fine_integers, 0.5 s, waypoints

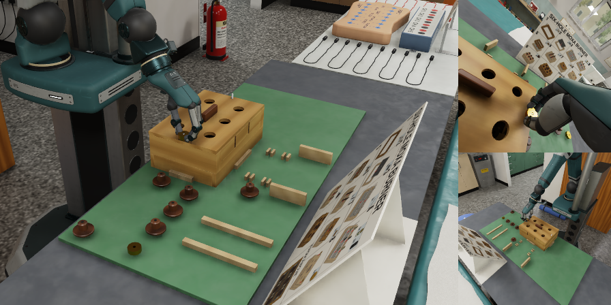R 173 478 120, 1 0 -100, 25 97 0, 15, tips 15 33 123, 23 61 125, 7 65 124. Base. Camera 990 967 664, -77 -36 -53, -44 90 3
17297,47817,12028,3867,31057,25,1537,1512,3284,12313,2345,6126,12458,667,6517,12413,0,0,0

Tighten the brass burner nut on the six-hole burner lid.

17637,47764,11915,7273,31809,468,77,1968,6095,11088,2142,4965,12010,578,5100,11856,-4,0,2
